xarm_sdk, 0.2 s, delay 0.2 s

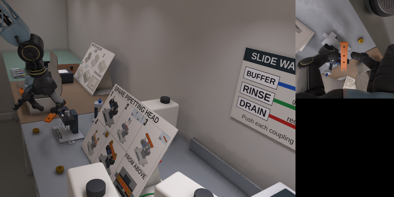R 630 -54 139, 13 21 -97, -82 58 1, 33, tips 0 -29 158, 30 124 158, 0 27 160, -30 124 157. Camera 636 -1048 592, 38 85 -37, 92 -37 8
arm.set_servo_cartesian([630.0, -53.7, 138.9, 179.2, 14.2, -125.6])
arm.set_gripper_position(184)
arm.move_thumb(0.0, -29.1, 158.0)
arm.move_index(30.3, 124.0, 157.7)
arm.move_middle(0.0, 27.1, 160.0)
arm.move_ring(-30.3, 124.5, 157.1)

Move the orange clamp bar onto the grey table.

arm.set_servo_cartesian([629.8, -53.7, 130.8, 179.8, 14.4, -123.9])
arm.set_gripper_position(181)
arm.move_thumb(0.0, -29.0, 158.0)
arm.move_index(30.3, 125.1, 156.6)
arm.move_middle(0.0, 26.7, 159.9)
arm.move_ring(-30.3, 124.2, 157.6)
